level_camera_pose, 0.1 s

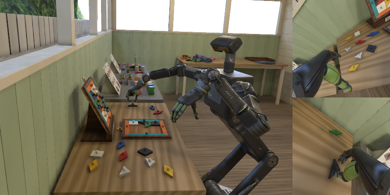R -93 614 2076, 0 100 -1, -100 0 8, 31, tips 15 24 124, 24 70 125, 7 69 125, -10 40 66, -21 39 60. L 190 406 1121, 0 100 0, 97 0 25, 96, tips 15 12 123, 21 -106 124, 4 -106 125, -13 -107 122, -28 -104 102. Base. Camera 666, 1 27 96, 100 -3 0
R477654769500600499400500508031t500500500i500500500m500500500r500500500l500500500 L548602530500600500597500525096t500500500i500500500m500500500r500500500l500500500 B500500500

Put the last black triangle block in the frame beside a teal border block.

R477654769500600500400500509031
